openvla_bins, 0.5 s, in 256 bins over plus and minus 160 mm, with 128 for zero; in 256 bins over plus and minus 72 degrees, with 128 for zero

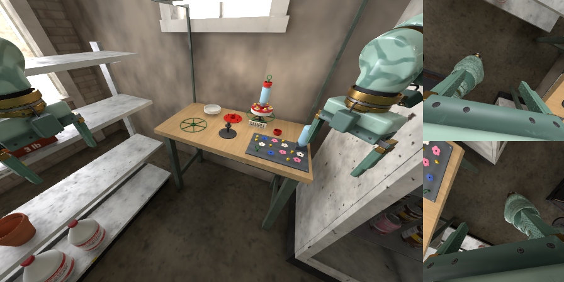R 292 29 344, 1 79 62, 32 58 -75, 110. L -340 39 329, 0 78 62, 31 -59 75, 110. Base. Head 0 38. Camera 578, 0 -79 -61

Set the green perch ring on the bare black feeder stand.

128 144 139 129 128 128 255 128 143 139 128 128 128 255 128 128 128 128 128
